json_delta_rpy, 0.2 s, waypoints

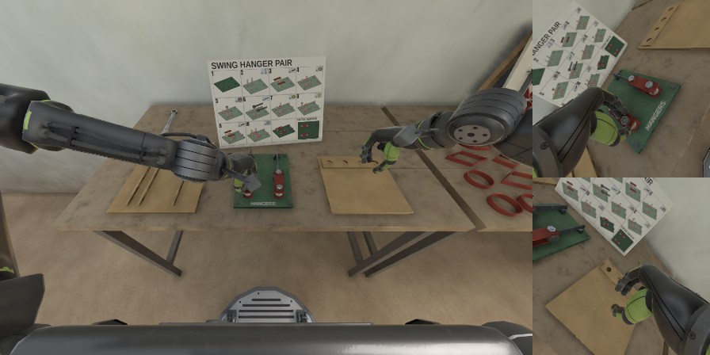R 435 -286 120, -1 -1 -100, 97 25 -1, 24, tips 15 27 124, 24 66 125, 6 66 125, -10 40 66, -21 39 59. L 411 58 56, 4 -2 -100, -89 45 -4, 22, tips 15 -28 124, 24 -66 126, 7 -66 126, -10 -40 66, -21 -39 60. Base. Head 0 50. Camera 99 0 463, 64 0 -77, 0 -100 0

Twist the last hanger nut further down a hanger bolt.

{"right": {"position": {"x": -0.2, "y": -0.9, "z": 0.0}, "rotation": {"roll": -0.1, "pitch": 0.1, "yaw": -0.4}, "grip": 0.26, "thumb": {"thumb_x": 0.0, "thumb_y": -0.5, "thumb_z": 0.0}, "index": {"index_x": 0.0, "index_y": -0.1, "index_z": 0.0}, "middle": {"middle_x": 0.8, "middle_y": 0.5, "middle_z": 0.2}, "ring": {"ring_x": -0.1, "ring_y": 0.2, "ring_z": 0.0}, "little": {"little_x": -0.5, "little_y": 0.1, "little_z": -0.6}}, "left": {"position": {"x": 2.0, "y": -4.0, "z": 0.0}, "rotation": {"roll": 0.0, "pitch": 0.0, "yaw": 45.1}, "thumb": {"thumb_x": 0.1, "thumb_y": -0.3, "thumb_z": 0.1}, "index": {"index_x": 0.0, "index_y": 0.1, "index_z": 0.0}, "middle": {"middle_x": 0.0, "middle_y": 0.2, "middle_z": -0.1}, "ring": {"ring_x": 0.0, "ring_y": 0.0, "ring_z": -0.8}, "little": {"little_x": 0.4, "little_y": -0.3, "little_z": -1.5}}, "base": {"forward": 0.1, "left": -0.2, "turn_left": 0.0}}
